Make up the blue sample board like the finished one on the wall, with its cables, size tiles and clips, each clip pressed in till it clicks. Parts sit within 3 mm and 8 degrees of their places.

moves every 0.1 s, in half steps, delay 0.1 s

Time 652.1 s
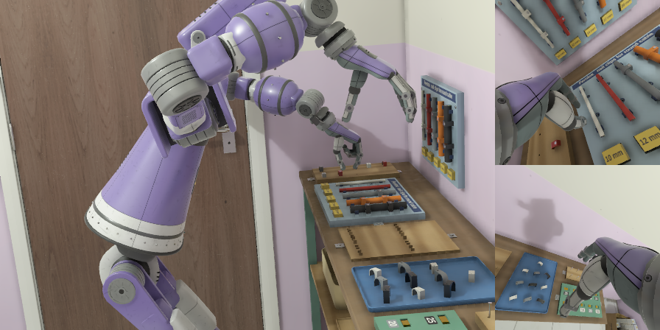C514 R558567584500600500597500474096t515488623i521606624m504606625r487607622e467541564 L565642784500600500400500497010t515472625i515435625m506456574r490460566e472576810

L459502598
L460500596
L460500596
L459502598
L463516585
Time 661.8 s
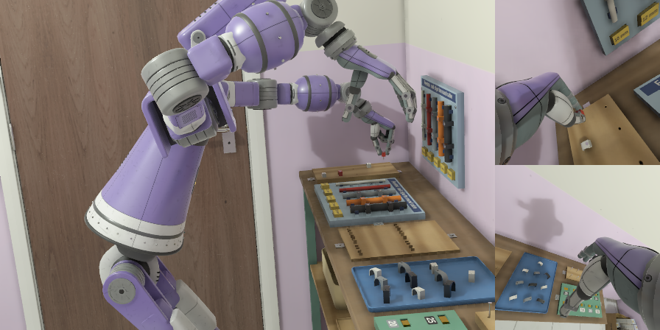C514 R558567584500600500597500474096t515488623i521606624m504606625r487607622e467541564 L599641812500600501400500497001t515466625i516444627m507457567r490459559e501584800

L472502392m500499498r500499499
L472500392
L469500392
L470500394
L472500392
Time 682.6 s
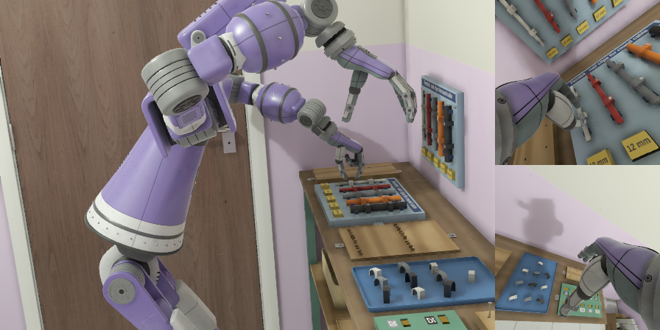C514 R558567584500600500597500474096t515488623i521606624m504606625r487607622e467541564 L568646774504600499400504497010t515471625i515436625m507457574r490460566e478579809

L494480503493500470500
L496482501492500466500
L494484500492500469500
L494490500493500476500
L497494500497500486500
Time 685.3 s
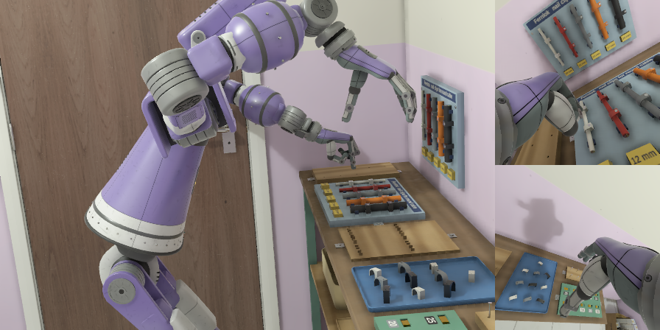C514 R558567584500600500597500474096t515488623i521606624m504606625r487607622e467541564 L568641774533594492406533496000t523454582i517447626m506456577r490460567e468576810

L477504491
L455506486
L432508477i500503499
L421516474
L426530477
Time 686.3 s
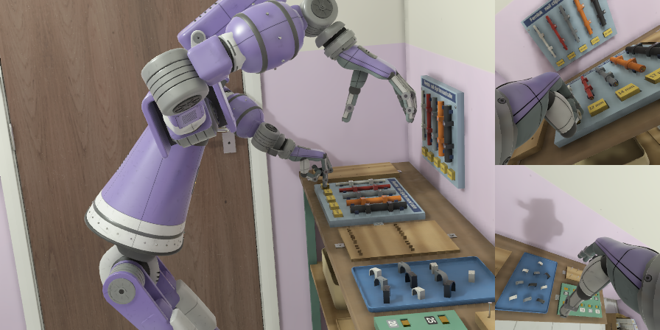C514 R558567584500600500597500474096t515488623i521606624m504606625r487607622e467541564 L547652767533594492406533496000t521456580i518454623m507457574r490460566e460573810

L500506506
L500502506
L500500506
L500500506
hold
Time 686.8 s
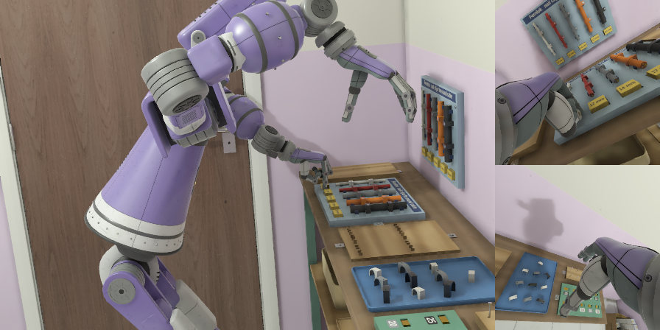C514 R558567584500600500597500474096t515488623i521606624m504606625r487607622e467541564 L547653769533594492406533496000t521456580i518454623m507457574r490460566e460573810

hold
hold
L500500503
hold
L500498500i500499501
L500492497
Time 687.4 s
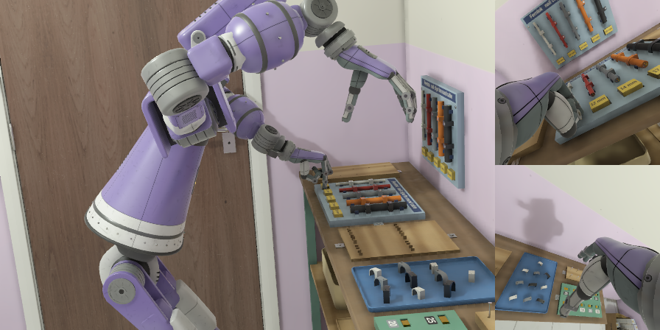C514 R558567584500600500597500474096t515488623i521606624m504606625r487607622e467541564 L547653769533594492406533496000t521456580i518454624m507457574r490460566e460573810

L501484496
L508472497i500499500
L520464503
L541468513
L561478521i500501500
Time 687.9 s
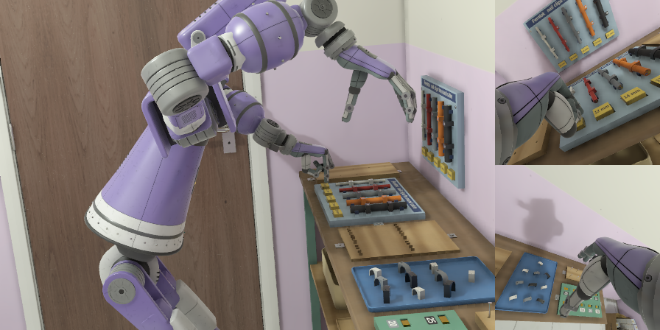C514 R558567584500600500597500474096t515488623i521606624m504606625r487607622e467541564 L552645770533594493406533496000t521456580i518452624m507457574r490460566e459572810

L566490521i500502500
L564494518i500501500
L549496513i500499500
L531498509
L514500503
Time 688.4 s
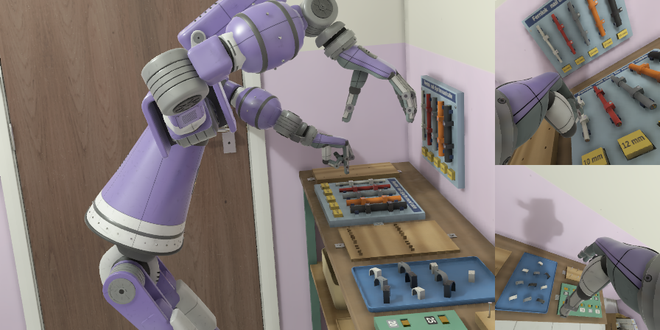C514 R558567584500600500597500474096t515488623i521606624m504606625r487607622e467541564 L566644774533594492406533496000t521456580i518454624m507457574r490460566e467576810

L504500501
hold
Li499498501
L500502500
L501510499
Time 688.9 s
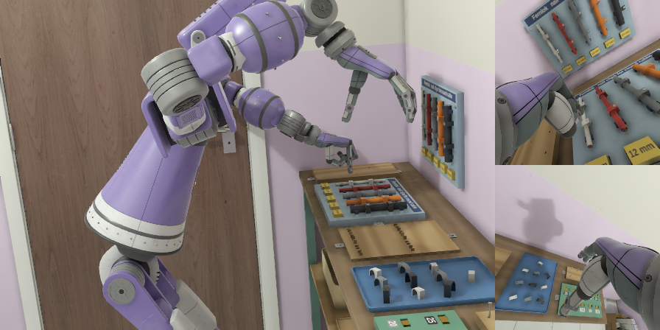C514 R558567584500600500597500474096t515488623i521606624m504606625r487607622e467541564 L567644774533594492406533496000t521456580i517453624m507457574r490460566e468577810

L503520500
L503526500
L500526500
L494522500
L490520501
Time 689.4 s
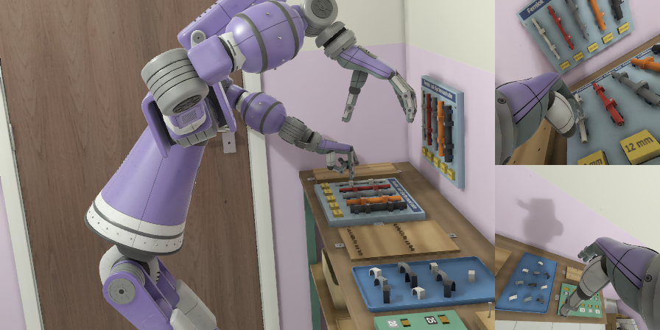C514 R558567584500600500597500474096t515488623i521606624m504606625r487607622e467541564 L567650774533594492406533496000t521456580i517452624m507457574r490460566e470579810

L493518501
L496524501
L497530503
L497536503
L497538503i500503499
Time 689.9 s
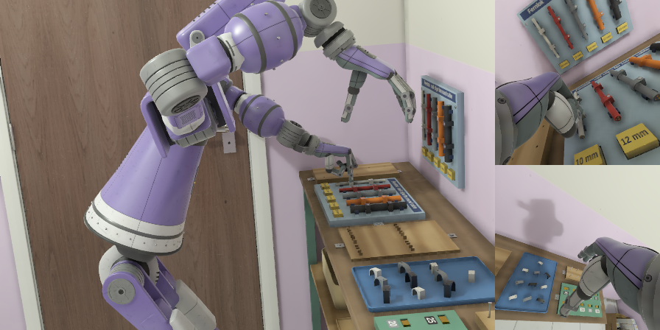C514 R558567584500600500597500474096t515488623i521606624m504606625r487607622e467541564 L566651774535593492407535496000t521456580i517451625m507457574r490460566e470579810

hold
hold
Li501504499
L497534503
L497524503
L501510501
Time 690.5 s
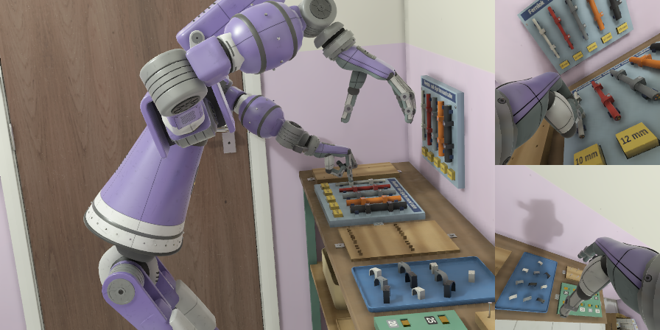C514 R558567584500600500597500474096t515488623i521606624m504606625r487607622e467541564 L566651774535593492406535496000t521456580i517450625m507457574r490460566e469579810

L518494501
L538480501i500504498
L558480501e540508494
L568490500i500499500
L554502500
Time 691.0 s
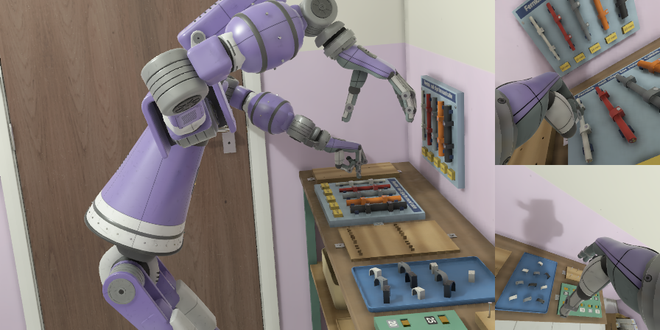C514 R558567584500600500597500474096t515488623i521606624m504606625r487607622e467541564 L578648774533594492406533496000t521456580i518455623m507457574r490460566e477581809

L530512501
L508516503
L496518501
L496518501
L499524501i499498501
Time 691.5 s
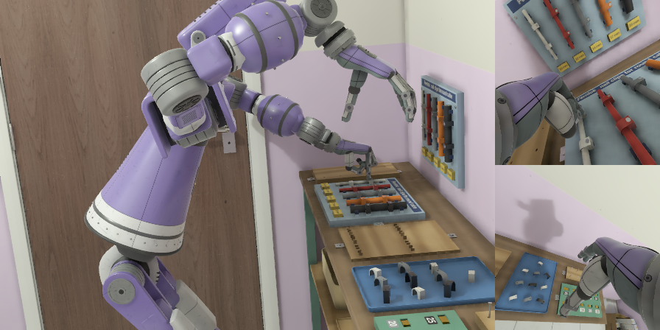C514 R558567584500600500597500474096t515488623i521606624m504606625r487607622e467541564 L581651774534594492406534496000t521456580i518455624m507457574r490460566e481583808

L499530501i499497501
L497536503
L497538503
Li499496501
Li499497501
hold
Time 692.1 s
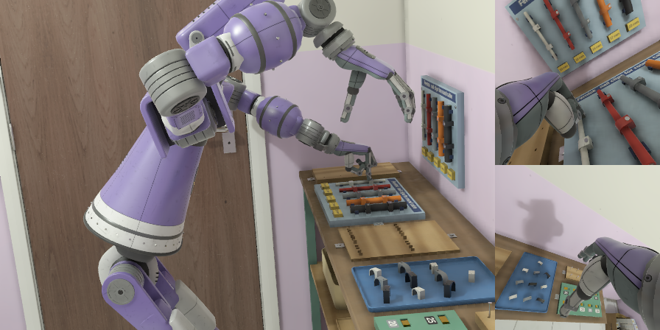C514 R558567584500600500597500474096t515488623i521606624m504606625r487607622e467541564 L581651774535593492406535496000t521456580i518455624m507457574r490460566e480584808

L499536501
L499524501i499496501
L499508499i499495502
L501492482i499495502
L504476459
L504476436i499498501
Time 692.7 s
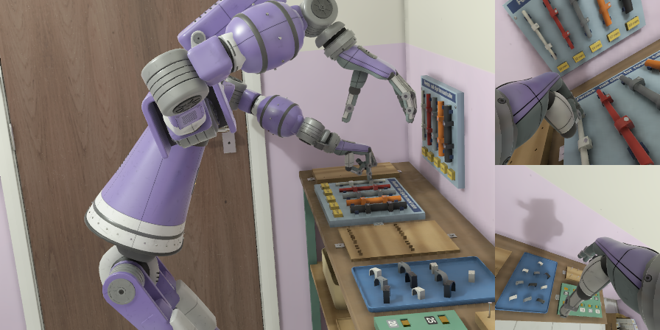C514 R558567584500600500597500474096t515488623i521606624m504606625r487607622e467541564 L581650772533594492406533496000t521456580i517450625m507457574r490460566e482584807

L503492426i500502499
L503506443
L503512466
L499516487
L496520499i500498501
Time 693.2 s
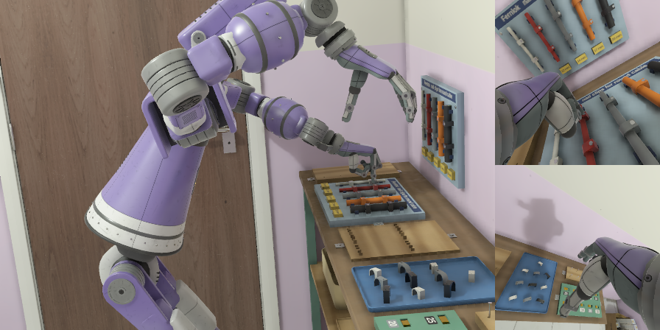C514 R558567584500600500597500474096t515488623i521606624m504606625r487607622e467541564 L582650758533594493406533496000t521456580i518454624m507457574r490460566e487588805

L496520501e504498499
L497524503e506502497
L499534501
L499540501
L499540501i499498501
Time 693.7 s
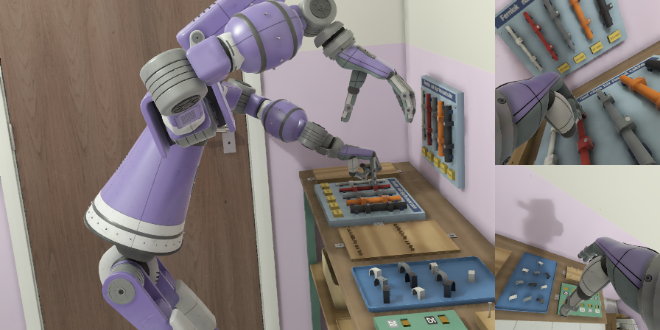C514 R558567584500600500597500474096t515488623i521606624m504606625r487607622e467541564 L582650758535593492406535496000t521456580i518454624m507457574r490460566e487588805

hold
Li499497501
hold
L497538503
L499520501i499496501
L493500501
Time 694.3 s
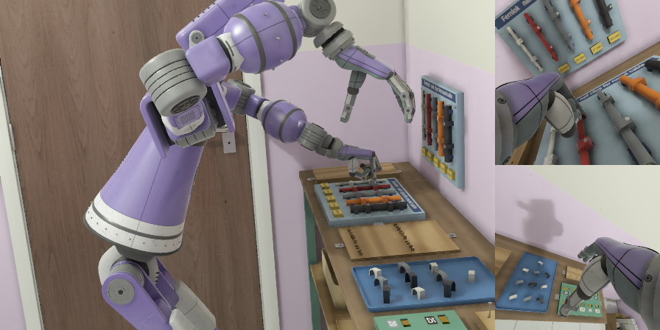C514 R558567584500600500597500474096t515488623i521606624m504606625r487607622e467541564 L581650758535593492406534496000t521456580i517452625m507457574r490460566e487587805

L463488500
L431480499i499497501
L432490497i500498501
L452506497i500499500
L475518500i500502499
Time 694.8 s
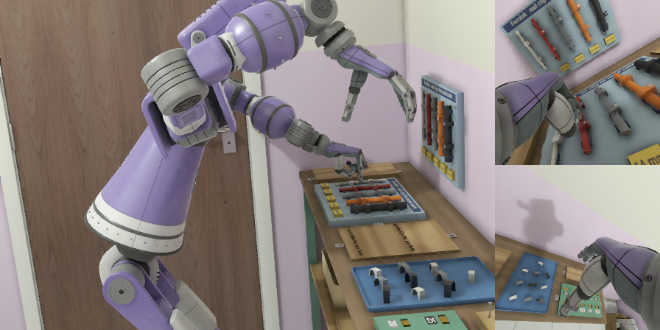C514 R558567584500600500597500474096t515488623i521606624m504606625r487607622e467541564 L569648757534594493406533496000t521456580i517450625m507457574r490460566e478584808

L490520501
L496520501i500502500
L496526501
L499534501
L500540503i500502499
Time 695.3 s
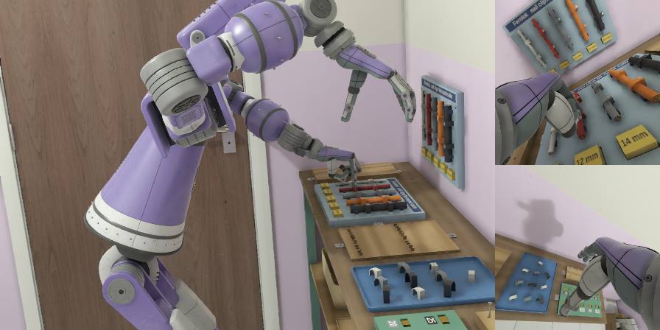C514 R558567584500600500597500474096t515488623i521606624m504606625r487607622e467541564 L567650757535593492406535496000t521456580i517452625m507457574r490460566e477584808

L497542503i500502499
L497542503i500501500
Li500499500
hold
L499538501i500501500
